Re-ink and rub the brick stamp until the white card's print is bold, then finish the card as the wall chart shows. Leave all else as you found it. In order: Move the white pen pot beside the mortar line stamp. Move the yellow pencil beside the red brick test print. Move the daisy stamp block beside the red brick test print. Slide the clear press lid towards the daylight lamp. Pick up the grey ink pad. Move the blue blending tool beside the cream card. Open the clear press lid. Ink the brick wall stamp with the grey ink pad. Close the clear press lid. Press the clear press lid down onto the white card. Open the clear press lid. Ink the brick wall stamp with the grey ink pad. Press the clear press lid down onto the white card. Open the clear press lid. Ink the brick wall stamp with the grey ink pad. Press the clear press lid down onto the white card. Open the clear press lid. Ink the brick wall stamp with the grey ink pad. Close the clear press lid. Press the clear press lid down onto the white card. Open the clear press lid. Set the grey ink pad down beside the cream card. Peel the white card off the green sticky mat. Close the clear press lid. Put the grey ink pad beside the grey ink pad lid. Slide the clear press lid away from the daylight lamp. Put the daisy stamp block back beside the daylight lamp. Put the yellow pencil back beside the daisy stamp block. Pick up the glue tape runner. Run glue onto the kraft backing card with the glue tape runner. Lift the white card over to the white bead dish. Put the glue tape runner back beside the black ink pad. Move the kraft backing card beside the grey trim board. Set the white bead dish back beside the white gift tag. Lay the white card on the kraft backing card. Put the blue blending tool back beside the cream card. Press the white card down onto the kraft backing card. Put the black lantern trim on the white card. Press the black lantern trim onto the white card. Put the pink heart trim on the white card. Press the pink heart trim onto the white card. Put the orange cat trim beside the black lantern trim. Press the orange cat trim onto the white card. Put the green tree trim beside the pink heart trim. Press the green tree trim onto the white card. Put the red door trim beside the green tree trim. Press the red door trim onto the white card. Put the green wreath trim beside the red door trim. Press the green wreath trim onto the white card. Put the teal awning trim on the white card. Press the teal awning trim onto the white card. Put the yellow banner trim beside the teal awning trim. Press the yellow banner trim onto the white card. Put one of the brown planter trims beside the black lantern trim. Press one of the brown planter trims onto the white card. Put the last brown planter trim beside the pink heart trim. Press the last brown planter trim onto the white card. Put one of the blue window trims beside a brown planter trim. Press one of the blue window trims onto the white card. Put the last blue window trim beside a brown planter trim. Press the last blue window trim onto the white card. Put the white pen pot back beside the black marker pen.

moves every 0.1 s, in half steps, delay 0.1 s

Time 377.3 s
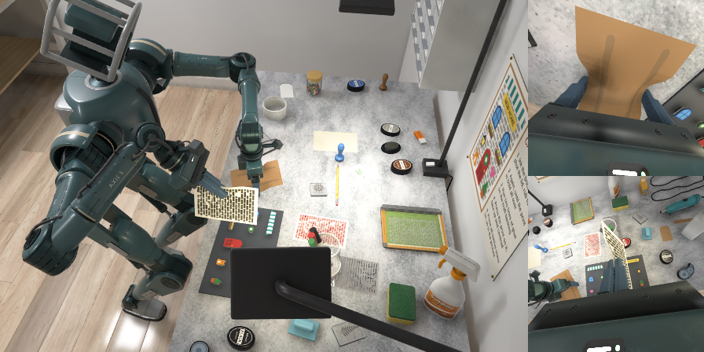C547 R476697421570571488483500401000e390691379 L486772495501600500510500401092e479712569

L459512492501538503500
L468512492502530501500
L478512495501522503500
hold
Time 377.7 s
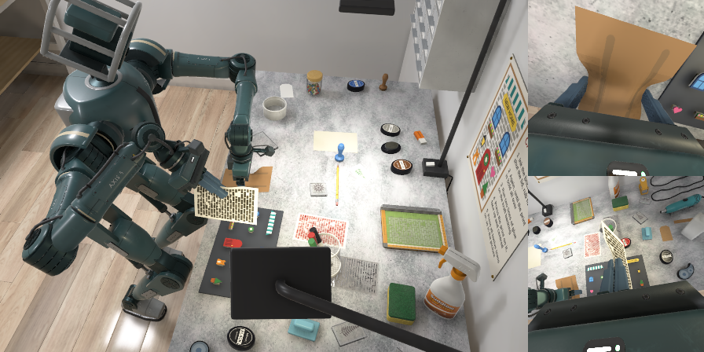C547 R476697421570571488483500401000e390691379 L479772493501600500487500401092e479712567

hold
hold
L495510502502500501506
L495508502502500501512
hold
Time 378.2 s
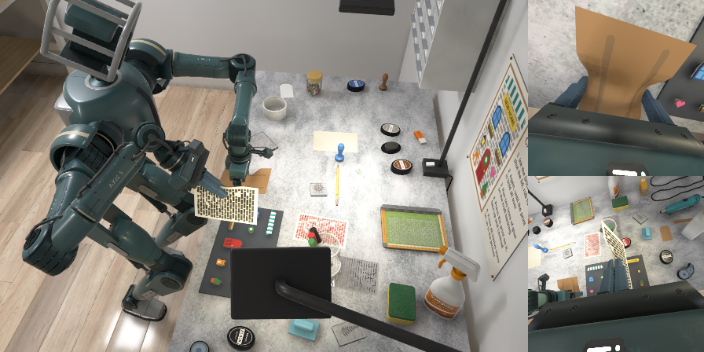C547 R476697421570571488483500401000e390692379 L479772493501600500484500401096e479712567

hold
hold
L499508502502500501506
hold
